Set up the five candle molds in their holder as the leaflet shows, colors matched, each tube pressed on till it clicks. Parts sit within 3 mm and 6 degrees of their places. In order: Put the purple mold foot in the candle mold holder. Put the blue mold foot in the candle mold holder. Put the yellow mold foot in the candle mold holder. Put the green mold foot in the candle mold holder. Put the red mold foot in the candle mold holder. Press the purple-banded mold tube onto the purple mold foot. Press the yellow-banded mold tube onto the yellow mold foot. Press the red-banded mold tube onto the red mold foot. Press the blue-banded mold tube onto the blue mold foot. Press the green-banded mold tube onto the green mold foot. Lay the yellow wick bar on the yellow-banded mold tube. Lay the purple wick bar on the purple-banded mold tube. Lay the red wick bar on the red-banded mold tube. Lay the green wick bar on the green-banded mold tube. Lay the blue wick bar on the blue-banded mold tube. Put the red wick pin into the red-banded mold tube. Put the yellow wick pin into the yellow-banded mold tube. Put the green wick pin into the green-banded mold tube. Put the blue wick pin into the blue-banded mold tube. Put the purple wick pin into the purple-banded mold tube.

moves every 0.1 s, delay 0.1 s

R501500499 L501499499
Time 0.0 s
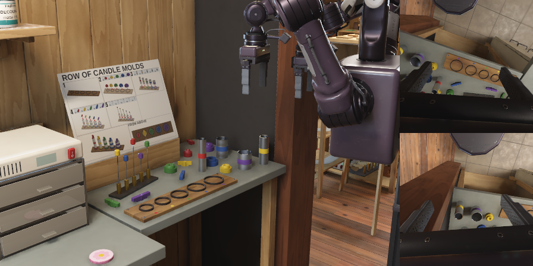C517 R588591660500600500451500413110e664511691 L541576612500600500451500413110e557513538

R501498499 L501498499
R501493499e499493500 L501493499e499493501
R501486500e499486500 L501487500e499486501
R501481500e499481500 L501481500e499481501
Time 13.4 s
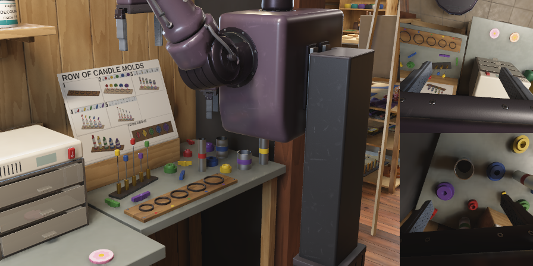C517 R512621710500600499478499403110e562532658 L466538558500600500438500422110e469475481

R501498499
hold
hold
hold
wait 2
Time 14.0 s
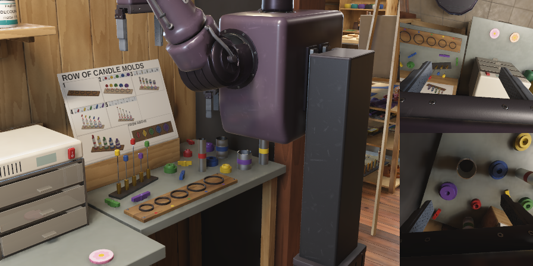C517 R512620711500600500476499403110e561531657 L466538558500600500438500422110e470475481

R501499497
hold
hold
R498509505504506503468 L501511492500499497500e494504493
R495521514507512507500 L501522485501499493500e484512485
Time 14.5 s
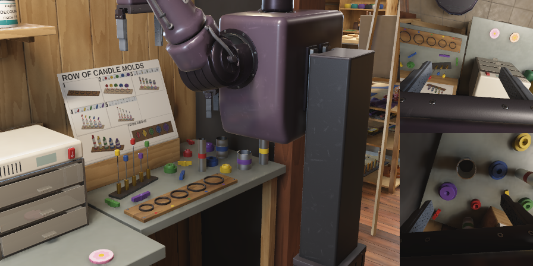C517 R512621712499600500475500403110e561531658 L466539557501600500438500422110e470475481

R495527517507514509500 L501531480501498490500e476523479
R494527517507514509500 L502536477502498488500e473530477
R493527518507514510500 L502538475502499488500e475534475
R494526518507515511500 L502538475502499488500e479534476
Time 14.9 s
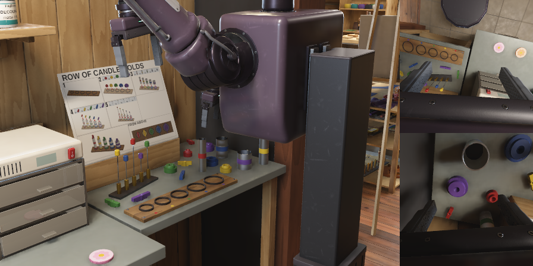C517 R509633720488599512455505411093e565538659 L467553549516599502441511420110e461484472

R495527517507515511500 L502537477502499488500e483534478
R495527516506514512500 L503534478502499489500e485535481
R497526513505512511500 L503527482501499491500e488529486
R498523510504510510500 L502520487501500494500
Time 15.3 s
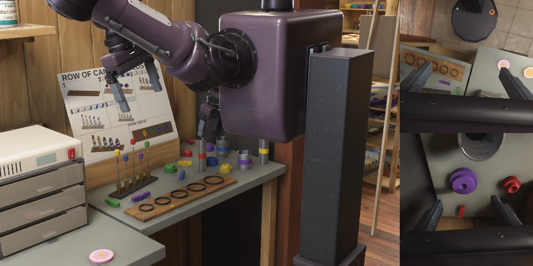C517 R507645727476594524436503423078e569547659 L468569540533594505445524420110e453500460

R498513505503506507500 L501511493500500497500
hold
R500499499 L501499498
hold
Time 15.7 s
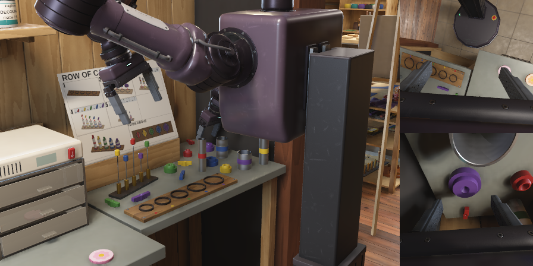C517 R506650730471591529431500428078e570552658 L468573538537593505446526420110e451506457

R501499498
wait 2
R501498499500501500500
L501499497
R500498499500500500500
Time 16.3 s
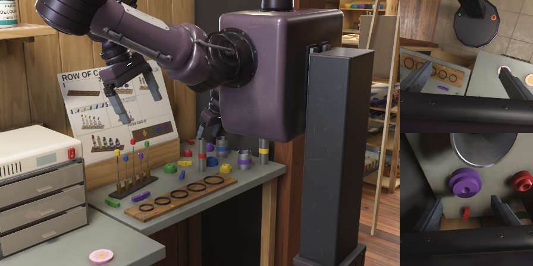C517 R506650730471591529430500428078e570552658 L468573537537593505446526420110e451506457

hold
R501499499
hold
R501504498
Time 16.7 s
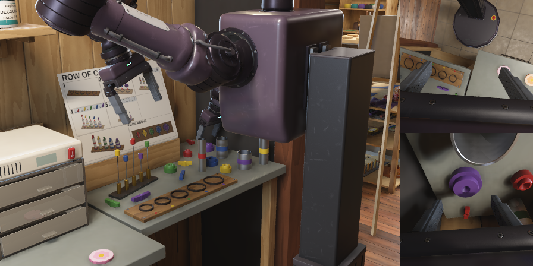C517 R506650730471591529430500428078e570552658 L468573537537593505446526420110e451506457

R500514498
R500520498
R501521498 L500500499
R501515498500500500500
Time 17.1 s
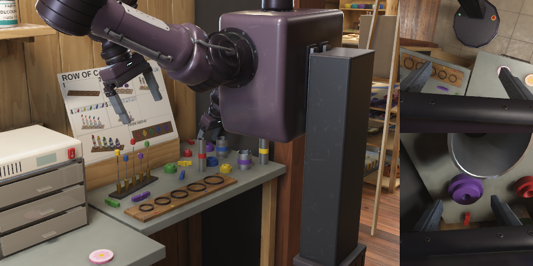C517 R506655730471591529430500428078e567555657 L468573537537593505446526420110e451506457

R501506498
hold
hold
hold
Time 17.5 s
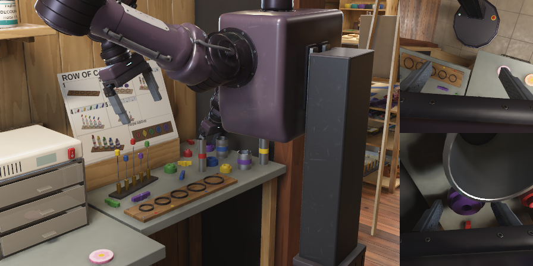C517 R506660730471591528430500428078e565558656 L468573537537593505446526420110e451506457

R501499499500500500460
R501499499500500500460
R500499498500500500460
hold
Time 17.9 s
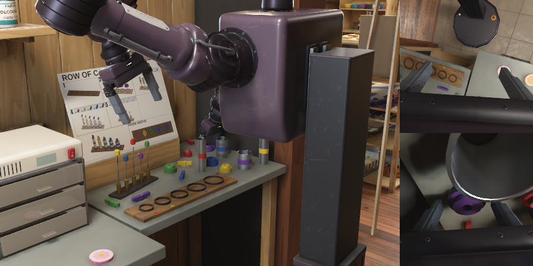C517 R506660730471591528430500428078e564559656 L468573537537593505446526420110e451506457

hold
R501498498500500500460
R501498498500500500490
R501498498500500500490
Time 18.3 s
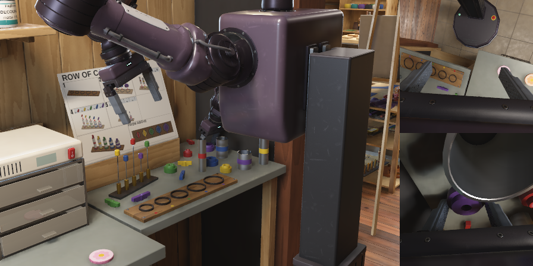C517 R506660730471591528430500428059e564559656 L468573537537593505446526420110e451506457

R501499498500500500490
hold
hold
R501498498
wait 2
R501483498
R501466496500499500500
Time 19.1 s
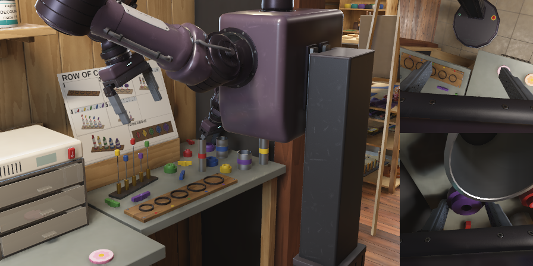C517 R506659730471592528430500428059e564559656 L468573537537593505446526420110e451506457

R504453492500496500500 L501499498
R506450485500492500500
R510455474500487500500
R513464463500483500500e541476499
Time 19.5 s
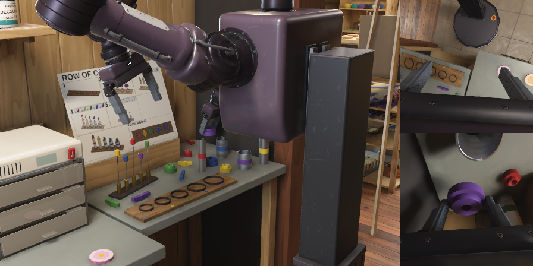C517 R508640726469591526437501423059e577547659 L468573537537593505446526420110e451506457

R515476455499481500500
R515487449499480500500
R513494445499481500500
R510497443500481500500
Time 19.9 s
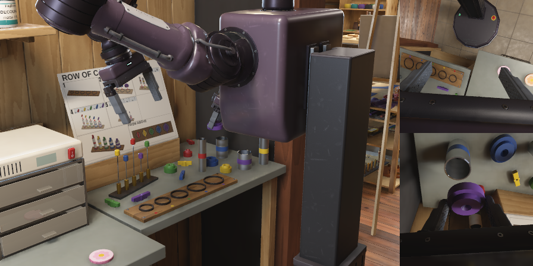C517 R514631706463591516461501408059e597540657 L468573537537593505446526420110e451506457

R506500443500481500500
R504502443499481500500
R503504443499481499500
R502506443500481499500
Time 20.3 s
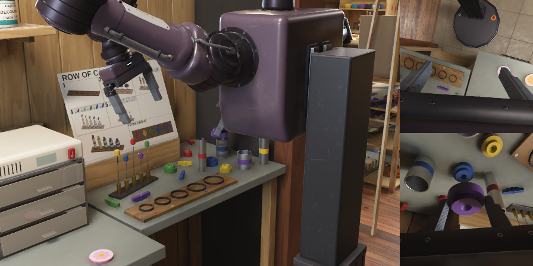C517 R517631681460591505488500401059e609540652 L468573537537593505446526420110e451506457

R499508444500482500500
R497509445499484500500
R493513446499490500500
R489518449
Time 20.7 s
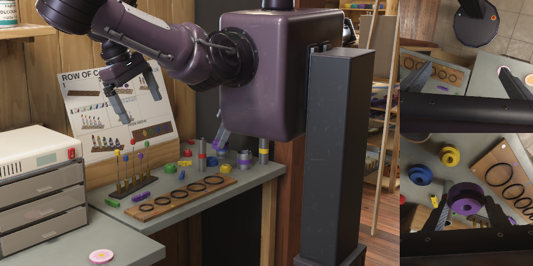C517 R516635658460592495513500401059e612540651 L468573537537593505446526420110e451506457

R488525457e478506510
R489530466e473509510
R492529479e478510508
R498526490e484509505
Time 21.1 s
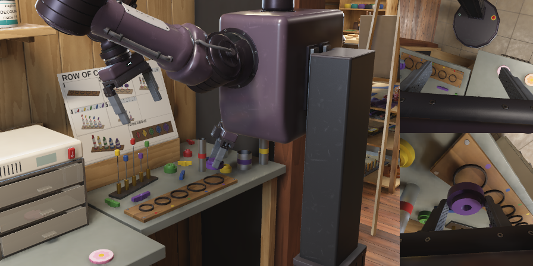C517 R511647640461592494515500401059e603543655 L468573537537593505446526420110e451506457

R501514496
hold
R501499499
hold
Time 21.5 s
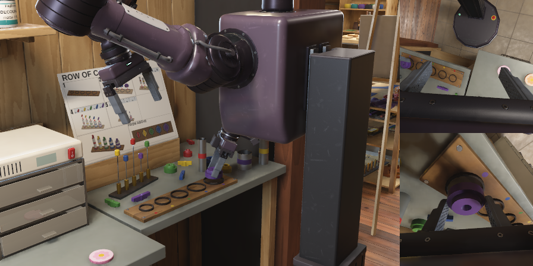C517 R510652639460592494514500401059e599546656 L468573537537593505446526420110e451506457

hold
hold
R500500501
hold
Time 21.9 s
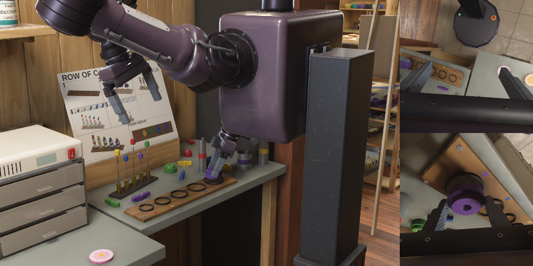C517 R510652639460592494514500401059e599546656 L468573537537593505446526420110e451506457

hold
hold
R501502499
R502505499
R501506499
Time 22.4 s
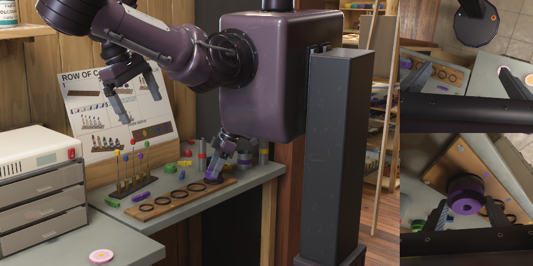C517 R510653639460592494515500401059e599546656 L468573537537593505446526420110e451506457

R500506499
R501506499
R501505499
hold
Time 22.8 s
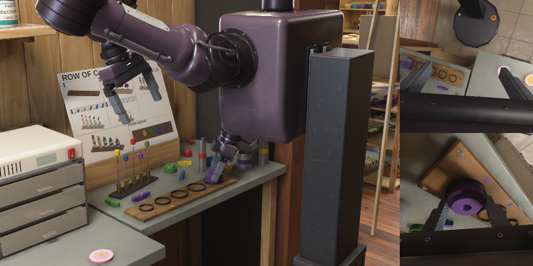C517 R510656639460592494514500401059e598547656 L468573537537593505446526420110e451506457

R501500499
hold
hold
R501500500500499500512
hold
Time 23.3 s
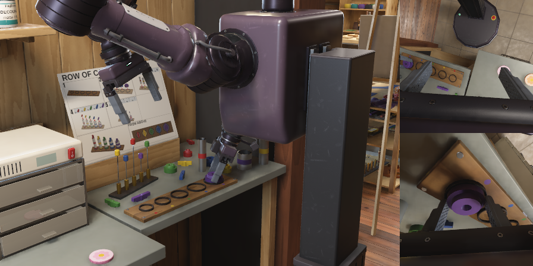C517 R510657639460592494515500401059e597548656 L468573537537593505446526420110e451506457

hold
hold
hold
R500499499
hold
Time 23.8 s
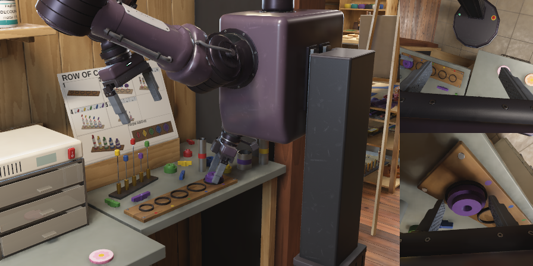C517 R510657639460592494515500401071e597548656 L468573537537593505446526420110e451506457

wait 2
R502485501501500498500
R505471506501499496500
R511472522501498493500
R516480537502497490500
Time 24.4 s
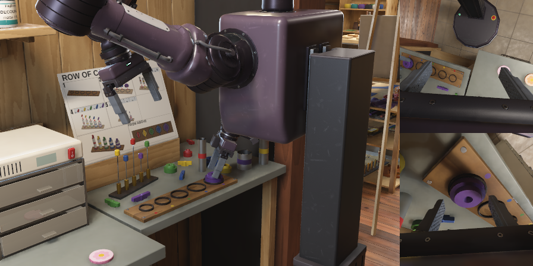C517 R511651641463593494516500401071e600545656 L468573537537593505446526420110e451506457

R512488547502497489500e489491504
R505494552502497489500e474493508
R498497554502496488500e464493509
R493498552503496488500
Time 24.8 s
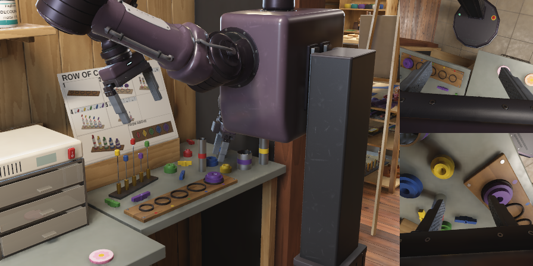C517 R516645660478597496520500402071e596541657 L468573537537593505446526420110e451506457

R490501549503497489500
R490505545503497490500
R494512532503498492500
R498516517502498494500
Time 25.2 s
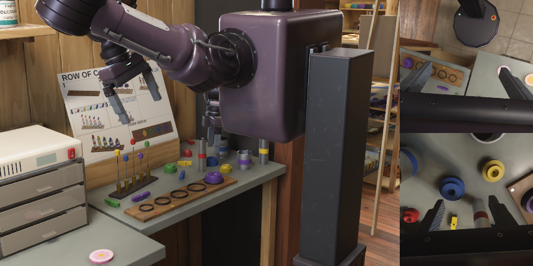C517 R511646682494600498526500403071e577541659 L468573537537593505446526420110e451506457

R501512506
hold
R501500499501500500500
R501499499
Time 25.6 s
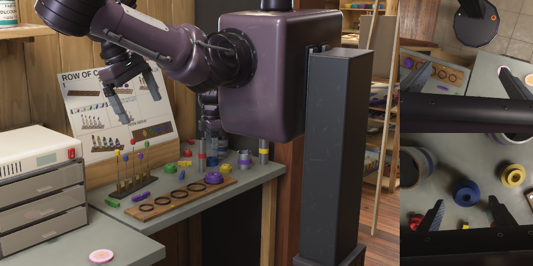C517 R511651687499600500527500404071e569543659 L468573537537593505446526420110e451506457

hold
hold
R500506499
R499512499
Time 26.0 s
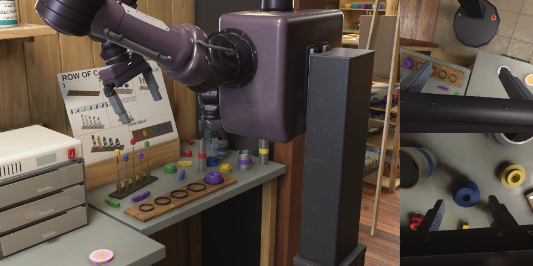C517 R511651687500600500527500404071e569543659 L468573537537593505446526420110e451506457

R500516499
R500516500
R501514499500500499500
R501511499
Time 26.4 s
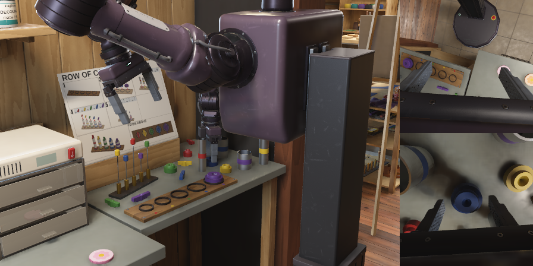C517 R510658687500600500527500404071e566547658 L468573537537593505446526420110e451506457

R501506499
hold
hold
hold
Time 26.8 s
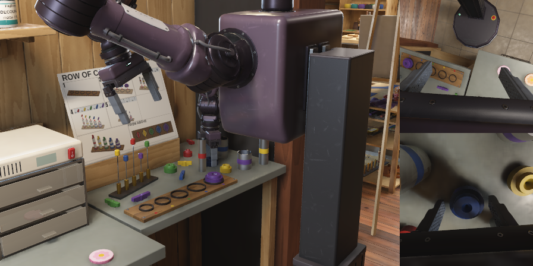C517 R510661687501600500527500404071e564549658 L468573537537593505446526420110e451506457

hold
hold
R501499499
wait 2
R501499499501500500460
R501499499501500500460
R501499499500500500460
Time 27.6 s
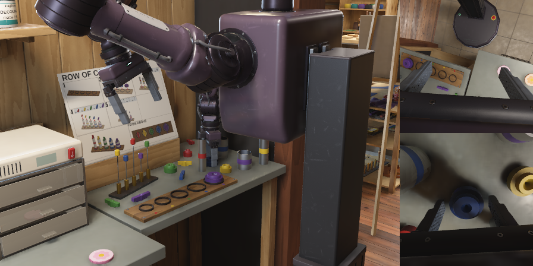C517 R510661687501600501527500404071e565549658 L468573537537593505446526420110e451506457

hold
R501499499500500500460
R501499499500500500490
R501499499500500500490
R501499499500500500490
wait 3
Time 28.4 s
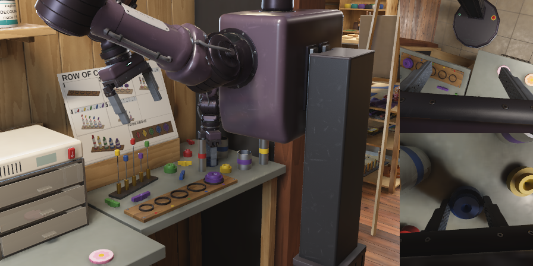C517 R510661687501600500527500404053e565549658 L468573537537593505446526420110e451506457

hold
R503484498e504488501
R506468495
R515459489
R524459482
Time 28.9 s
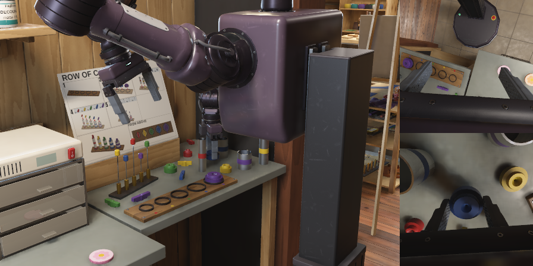C517 R512652686501600501527500404053e568544659 L467573537537593505446526420110e451506457

R524463472
R519471462
R508481453
R497490448
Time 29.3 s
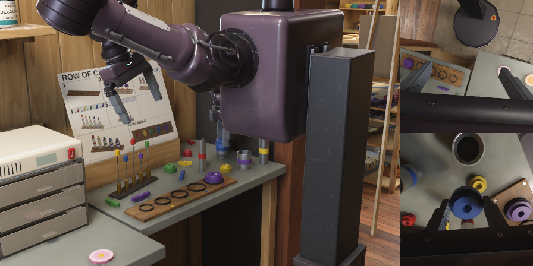C517 R521638672500600501527501404053e586537659 L468573537537593505446526420110e451506457

R491496446e492497501
R488498446
R486500447
R485504448
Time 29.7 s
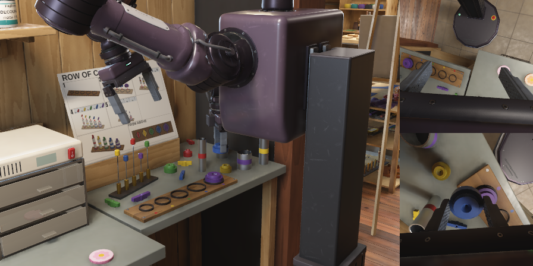C517 R517636649501600501527500404053e584536659 L467573537537593505446526420110e451506457

R478511453
R472518460e454509498
R468525469e451511494
R469528478
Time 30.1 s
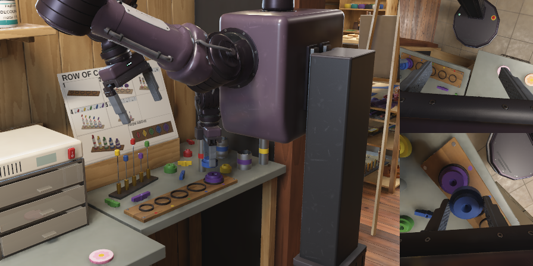C517 R506642630501600500527500404053e568540659 L468573537537593505446526420110e451506457

R477526486500500501500
R486520491
R495511496
R500503499
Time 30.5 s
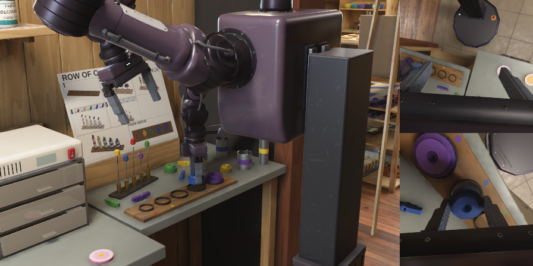C517 R497653624501600500527500404053e554546655 L467573537537593505446526420110e451506457

hold
hold
hold
hold
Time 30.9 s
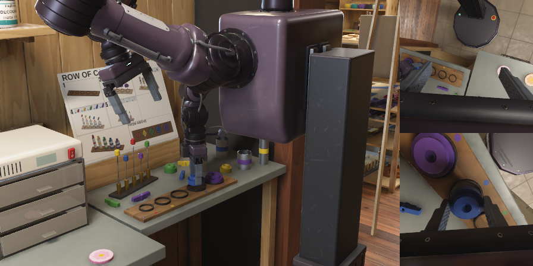C517 R497653624500600500527500404053e553547655 L468573537537593505446526420110e451506457

hold
hold
R502499501
hold
R501500500
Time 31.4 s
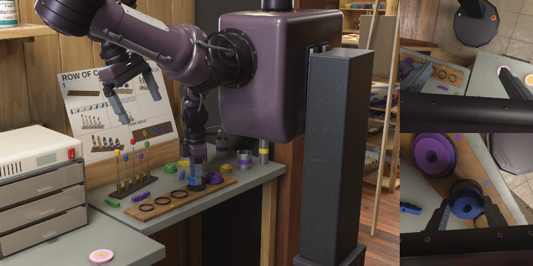C517 R497653625500600500527500404053e553547655 L468573537537593505446526420110e451506457

hold
R501501499
R502503499
R503506499500500499500
R502507499
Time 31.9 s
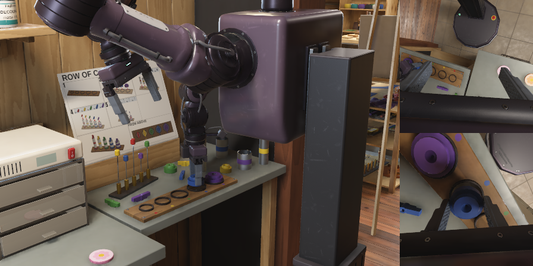C517 R497654625500600500527500404053e553548655 L467573537537593505446526420110e451506457

R501507499
R501506500
R501504500
hold
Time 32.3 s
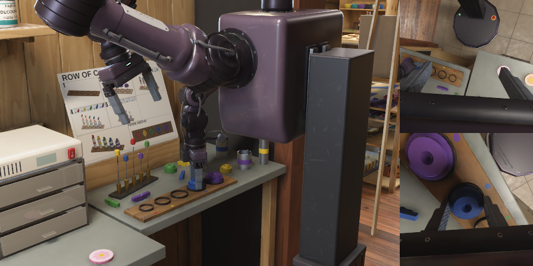C517 R497657624501600500527500404053e552549654 L467573537537593505446526420110e451506457

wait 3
R502500500
hold
hold
R502501500500500500513
hold
hold
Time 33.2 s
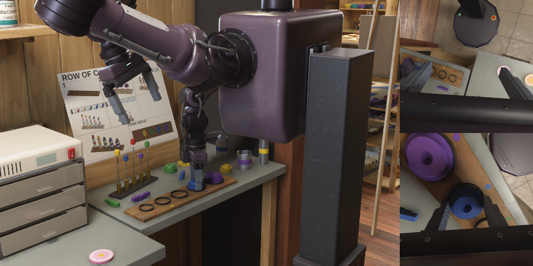C517 R497658625501600501527500404053e552550654 L468573537537593505446526420110e451506457

hold
hold
R501499499
hold
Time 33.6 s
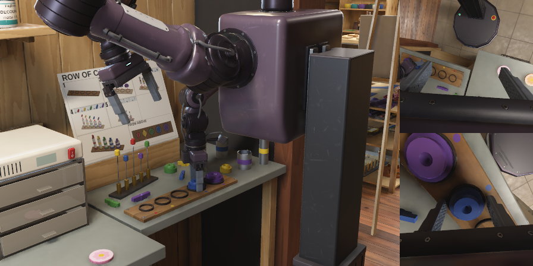C517 R497658625501600500527500404066e552550654 L467573537537593505446526420110e451506457

hold
hold
R503486504500500500494
R507474510
R515475524
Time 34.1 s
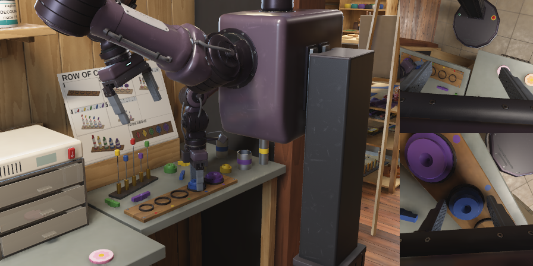C517 R498656625501600500527500404066e553549655 L467573537537593505446526420110e451506457

R523483536e532485509
R526490543499500501500e537485508
R527494545
R528497545
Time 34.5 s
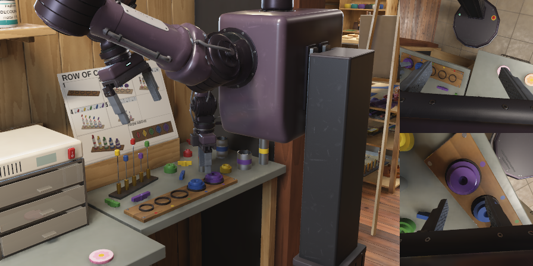C517 R506648639500600500527500404060e567542659 L468573537537593506446526420110e451506457

R527498545
R526501543
R524504540
R519508530e510501499
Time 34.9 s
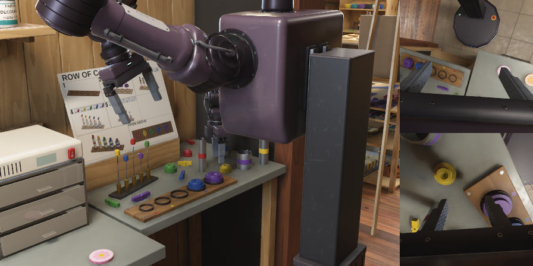C517 R517647659500600499527499404060e581540659 L468573537537593505446526420110e451506457

R513511519e501501500
R506507509
hold
hold
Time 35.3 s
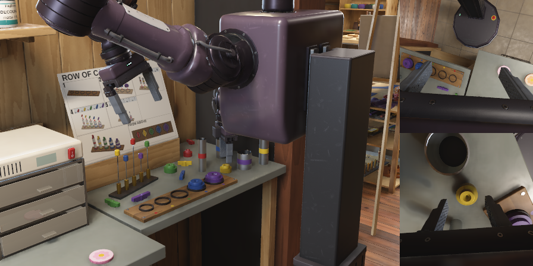C517 R523651669500600499527499404060e584541659 L468573537537593505446526420110e451507457

hold
hold
hold
hold
R500499498
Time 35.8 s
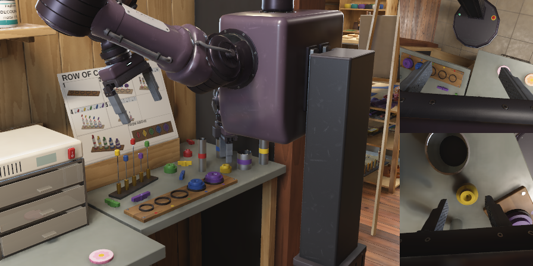C517 R523651669500600500527500404060e584541659 L468573537537593505446526420110e451507457

hold
hold
hold
R500509499
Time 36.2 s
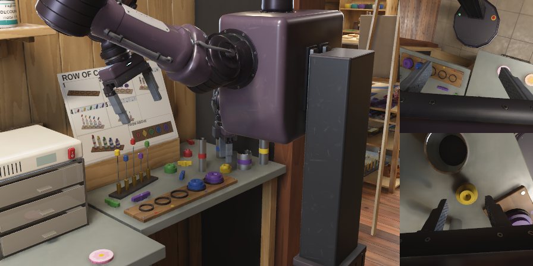C517 R523651669500600500527500404060e584541659 L468573537537593505446526420110e451507457

R500519498501500501500
R501522498
R501519499
R501511500
